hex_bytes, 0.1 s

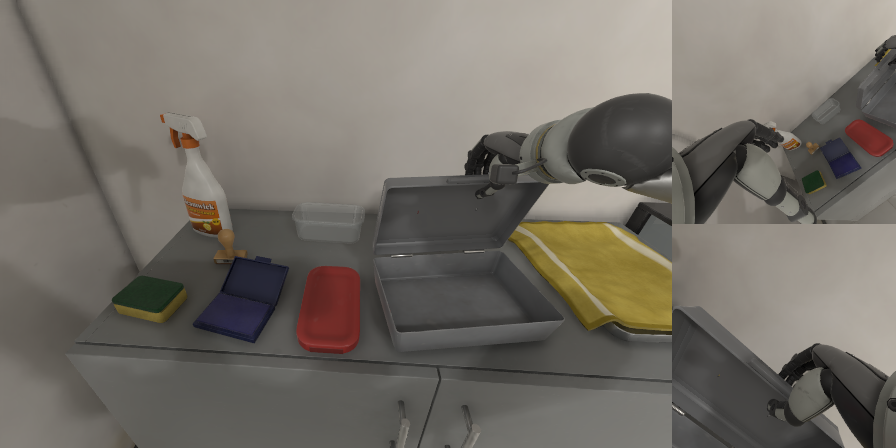R 214 183 411, -3 89 46, -8 -46 88, 25, tips 13 23 104, 17 60 105, 3 61 105, -10 62 102, -24 63 92. L -212 -53 217, 0 100 0, -7 0 -100, 81, tips 13 10 103, 18 -89 104, 3 -89 105, -11 -90 102, -24 -88 86. Camera 393, 0 53 85, 100 0 0

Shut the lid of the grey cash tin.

7FA7287EA77380780D8687FD83F8007F87EF806800800800800800800800800800800800800800800800000800800800800800800800800800800800800800800800
